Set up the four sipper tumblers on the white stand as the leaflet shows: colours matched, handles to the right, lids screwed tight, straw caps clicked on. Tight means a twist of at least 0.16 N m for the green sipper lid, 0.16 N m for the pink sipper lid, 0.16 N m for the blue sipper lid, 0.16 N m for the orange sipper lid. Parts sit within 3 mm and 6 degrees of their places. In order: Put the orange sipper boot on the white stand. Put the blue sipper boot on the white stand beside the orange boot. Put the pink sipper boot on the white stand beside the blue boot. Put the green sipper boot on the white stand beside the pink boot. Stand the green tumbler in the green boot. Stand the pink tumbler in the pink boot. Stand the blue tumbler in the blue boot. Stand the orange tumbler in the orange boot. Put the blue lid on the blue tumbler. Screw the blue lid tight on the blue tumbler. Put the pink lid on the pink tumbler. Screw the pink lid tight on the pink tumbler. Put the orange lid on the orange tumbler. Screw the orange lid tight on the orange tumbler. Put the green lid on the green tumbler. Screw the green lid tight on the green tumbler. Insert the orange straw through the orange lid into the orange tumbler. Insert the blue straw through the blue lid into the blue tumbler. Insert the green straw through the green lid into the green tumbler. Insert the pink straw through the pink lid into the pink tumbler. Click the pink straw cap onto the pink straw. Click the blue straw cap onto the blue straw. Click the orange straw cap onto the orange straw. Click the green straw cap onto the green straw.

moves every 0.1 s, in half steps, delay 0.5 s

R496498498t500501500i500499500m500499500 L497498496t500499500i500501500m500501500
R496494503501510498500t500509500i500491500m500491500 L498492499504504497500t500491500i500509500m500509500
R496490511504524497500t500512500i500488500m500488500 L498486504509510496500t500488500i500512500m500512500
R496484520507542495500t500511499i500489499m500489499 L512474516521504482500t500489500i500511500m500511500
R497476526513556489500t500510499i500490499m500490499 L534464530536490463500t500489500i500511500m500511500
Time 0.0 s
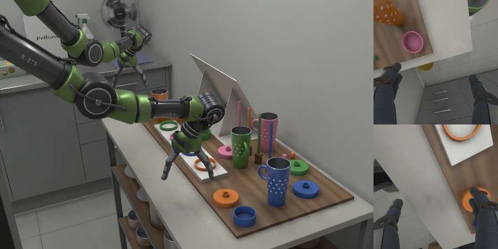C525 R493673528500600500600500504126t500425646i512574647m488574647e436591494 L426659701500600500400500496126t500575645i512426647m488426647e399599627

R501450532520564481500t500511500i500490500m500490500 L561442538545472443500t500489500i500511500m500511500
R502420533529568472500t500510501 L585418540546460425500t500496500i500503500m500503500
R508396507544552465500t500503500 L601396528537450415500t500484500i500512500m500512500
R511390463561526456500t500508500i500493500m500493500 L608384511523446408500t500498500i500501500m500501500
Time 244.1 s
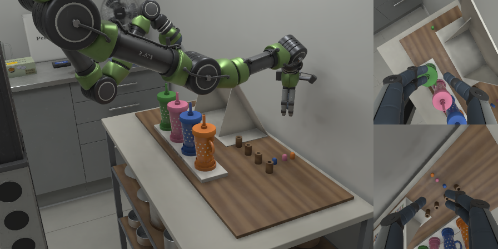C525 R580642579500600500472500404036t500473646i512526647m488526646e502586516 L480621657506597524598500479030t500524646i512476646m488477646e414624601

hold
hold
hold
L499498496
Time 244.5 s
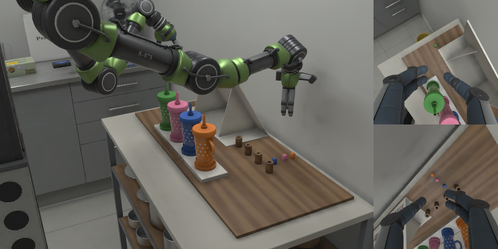C525 R580642579500600500472500404036t500473646i512526647m488526646e502586516 L475622681511596527597495478030t500524646i512476646m488477646e413621612

hold
hold
hold
R498498494 L501498494
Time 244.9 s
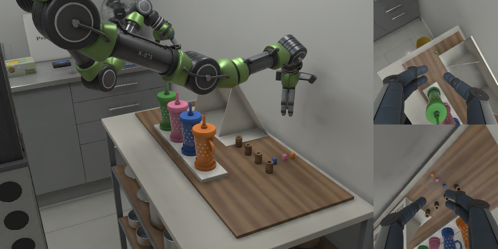C525 R580642579500600500472500404036t500473646i512526647m488526646e502586516 L474623687513595529597493478030t500524646i512476646m488477646e412620614

hold
hold
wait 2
R496500495 L497500497
R496510495e504502502 L497510497e502510499
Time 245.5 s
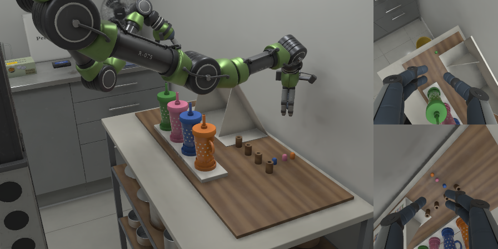C525 R580642579500600500472500404036t500473646i512526647m488526646e502586516 L474623687513595529597493478030t500524646i512476646m488477646e412620614

R496524495e505516503 L497524497e503526500
R497540497e505530503 L499540496e503542500
R497554497e505540503 L500554497e502552499
R497560497e505542503 L500560497e500554497
R497558497e504542502 L499558498e500554497
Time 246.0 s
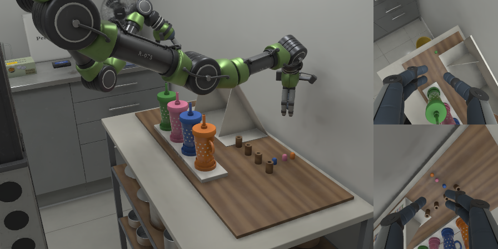C525 R580642579500600500472500404036t500473646i512526647m488526646e502586515 L474623687513595529597494478030t500524646i512476646m488477646e412620614

R497554497e504542502 L497554497e502552499
R496548495e504542502 L497548497e501552502
R496548495e504542502 L499548496e503550500
R498546494e504540502 L499546496e503548500
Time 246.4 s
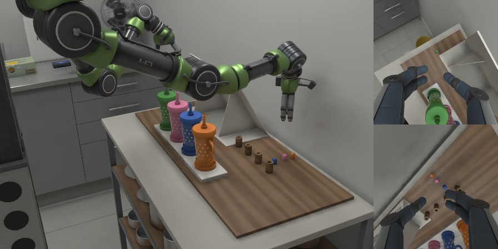C525 R580648579500600500472500404036t500473646i512526647m488526646e502591515 L474629687513595529597493478030t500524646i512476646m488477646e412625613

R499546496e507538502 L500544497e503548503
R499546496e505540503 L499544498e503550503
R497548497e505542503 L499548498e503552503
R497550497e504544502 L497550497e501552502
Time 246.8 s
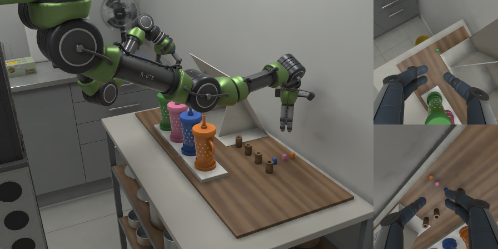C525 R580658579500600500472500404036t500473646i512526647m488526646e502600515 L474639687513595529597494478030t500524646i512476646m488477646e412634613

R497550497e504544502 L499550496e503552500
R497548497e504544502 L499548496e503552500
R497542497e504544502 L500542497e504550505
R497532497e504542502 L499532498e505544506
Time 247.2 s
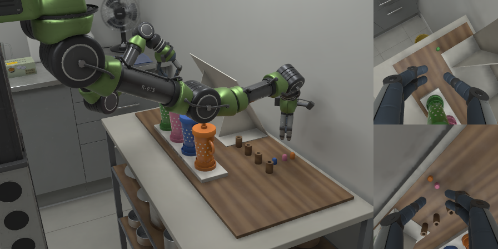C525 R580666579500600500472500404036t500473646i512526647m488526646e502608515 L474647687513595529597493478030t500524646i512476646m488477646e412642613

R497518497e504526502 L499518498e505528506
R496508495
hold
R496500495
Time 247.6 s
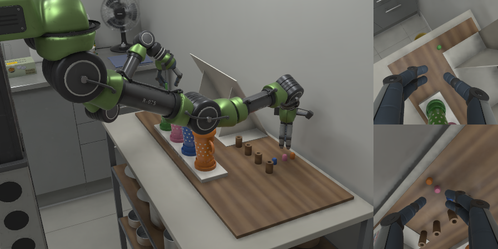C525 R580675579500600500472500404036t500473646i512526647m488526646e502616515 L474655687513595529597493478030t500524646i512476646m488477646e412651613

hold
hold
hold
R497506497
